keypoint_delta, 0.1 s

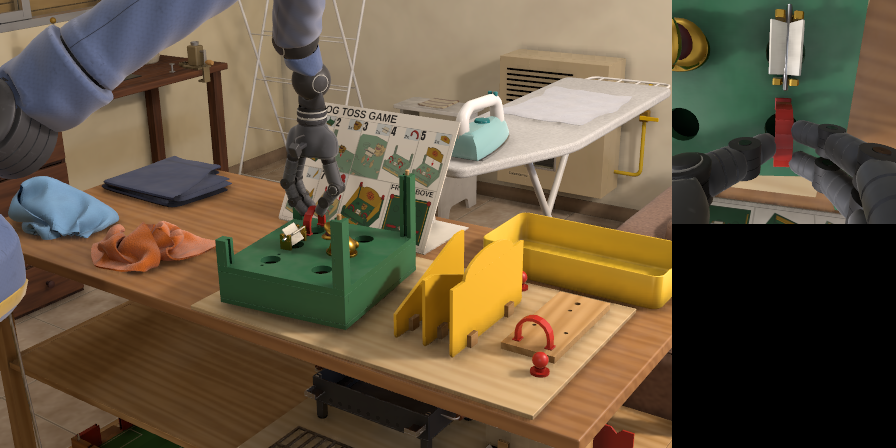R -71 656 1846, -3 100 4, -87 -4 50, 11, tips 0 -18 176, 15 16 178, -15 16 177. Base. Camera 807, -1 35 94, 100 4 0

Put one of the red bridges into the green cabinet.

R500504500491500505510501494t500512495i500490496m500491497 B500500500
